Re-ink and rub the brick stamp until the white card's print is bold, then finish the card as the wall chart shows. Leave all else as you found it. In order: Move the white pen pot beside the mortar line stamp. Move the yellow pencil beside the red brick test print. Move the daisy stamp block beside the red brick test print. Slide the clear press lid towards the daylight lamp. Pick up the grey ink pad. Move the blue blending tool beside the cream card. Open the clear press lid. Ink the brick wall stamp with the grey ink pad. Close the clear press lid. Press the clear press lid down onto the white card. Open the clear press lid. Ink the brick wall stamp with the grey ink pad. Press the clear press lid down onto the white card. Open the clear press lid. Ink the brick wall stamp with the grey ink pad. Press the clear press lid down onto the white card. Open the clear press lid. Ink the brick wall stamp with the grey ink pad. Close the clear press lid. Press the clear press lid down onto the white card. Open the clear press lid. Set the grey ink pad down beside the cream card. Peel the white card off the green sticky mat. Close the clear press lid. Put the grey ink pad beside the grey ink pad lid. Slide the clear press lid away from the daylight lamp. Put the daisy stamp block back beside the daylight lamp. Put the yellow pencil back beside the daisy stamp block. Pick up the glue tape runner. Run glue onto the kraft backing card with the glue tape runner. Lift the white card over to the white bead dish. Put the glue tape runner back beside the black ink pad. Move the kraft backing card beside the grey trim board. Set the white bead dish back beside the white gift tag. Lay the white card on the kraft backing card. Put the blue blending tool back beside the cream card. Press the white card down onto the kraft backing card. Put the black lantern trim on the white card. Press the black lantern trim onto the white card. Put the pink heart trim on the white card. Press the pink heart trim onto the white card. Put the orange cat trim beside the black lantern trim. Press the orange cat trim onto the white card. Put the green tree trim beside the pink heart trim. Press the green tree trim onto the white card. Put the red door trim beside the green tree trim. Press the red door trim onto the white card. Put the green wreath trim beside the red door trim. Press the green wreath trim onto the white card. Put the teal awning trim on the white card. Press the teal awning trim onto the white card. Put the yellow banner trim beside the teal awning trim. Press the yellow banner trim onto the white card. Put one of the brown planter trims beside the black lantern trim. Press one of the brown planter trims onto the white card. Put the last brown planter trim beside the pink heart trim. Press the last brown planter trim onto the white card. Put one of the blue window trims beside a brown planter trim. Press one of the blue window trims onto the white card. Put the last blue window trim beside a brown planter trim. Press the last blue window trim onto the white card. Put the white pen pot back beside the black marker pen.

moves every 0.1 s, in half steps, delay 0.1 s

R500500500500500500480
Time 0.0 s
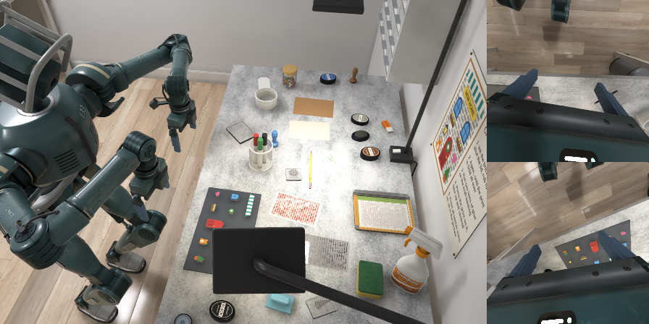C547 R437729427500600500534500594110e391686368 L448743504499600500534500594110e439702577

R491498491511508506500 L500494509500482500500
R477494474525518513500 L501486523500454500500
R463490455541530522500 L503478533500434500500
R455486444551538527500 L502478535500428500500
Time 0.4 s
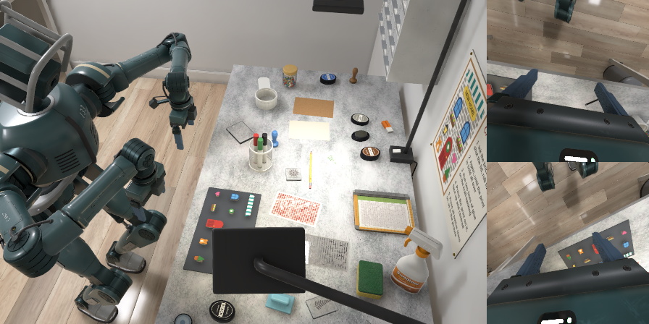C547 R432728422492598517546488588090e384691360 L448741508499600500506500600110e436701581

R454482442557542530500 L502478535500428500500
R455480440557544533500 L503478538500428500500
R455478440557542533500 L503476538500428500500
R456478438558542531500 L503478538500426500500
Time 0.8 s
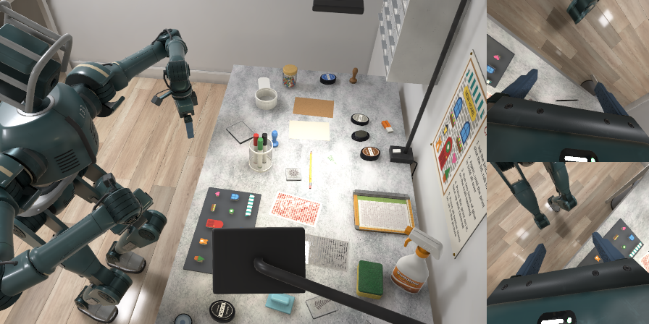C547 R423724409484579559575471560090e365701348 L448736516500600500455500589110e430701586

R459476437558542531500 L504478536500428500500
R459474436557544533500 L503478538500428500500
R462474435557542533500 L502478535500430500500e474492520
R464474431558542531500 L501480532500436500500
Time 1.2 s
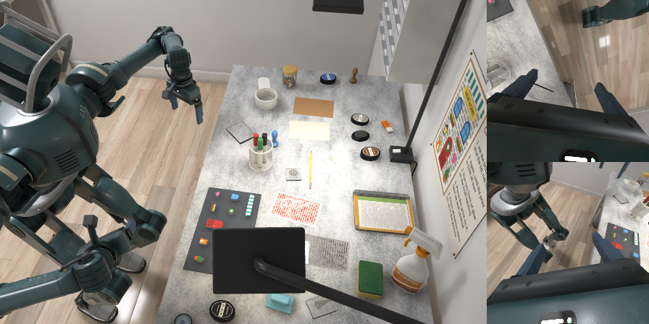C547 R414718395493544589594474520090e344708344 L449731524500600500416500554110e425700591

R466474432557540530500 L502486522500454500500
R468476433553540528500
R473480440546534524500 L501498503
R480484453535526519500
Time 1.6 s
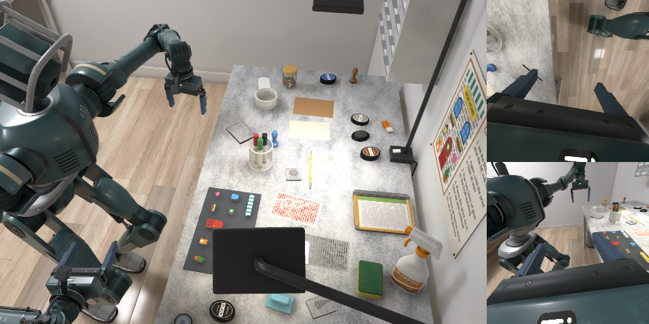C547 R408713381515508599599493485090e326709345 L449730527500600500407500536110e423700592

R489490474521514511500 L500500500
R497496489
hold
R500500500500500500500
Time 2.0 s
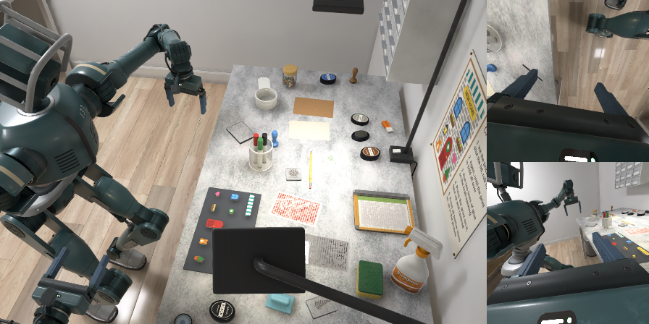C547 R407712377521500598598500479090e323708345 L449729527500600500407500536110e423700592

R499500502
B501502497
B504508489
B508515479
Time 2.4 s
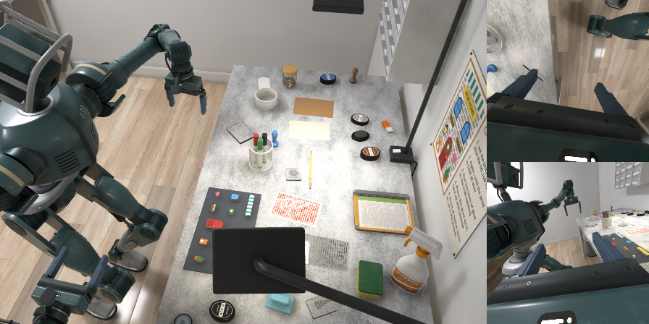C547 R406712377522500597597500478090e322708347 L450729526500600500407500538110e425700592

B512522469
B515527461
B518531455
B519533452
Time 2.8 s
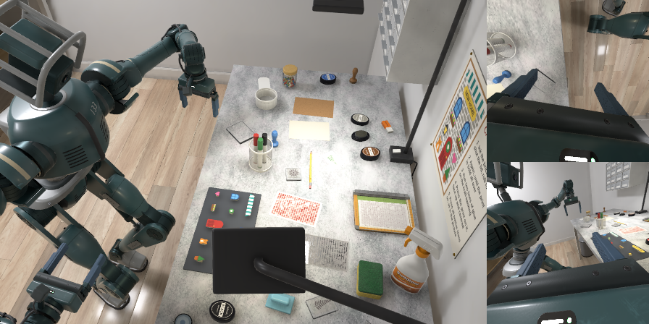C547 R404712380533500594594500467090e317708358 L464729523500600500412500547110e446700591

B519533453
B517531456
B515527461
B512521469
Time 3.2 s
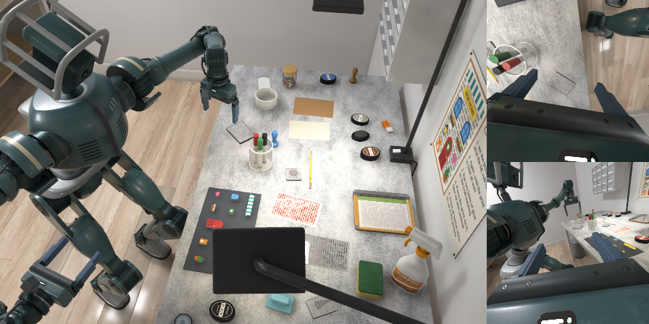C547 R403712383545500589589500455090e313708372 L481730516500600500419500559110e472700586

B508514479
B503507489
B501504494
B501507491
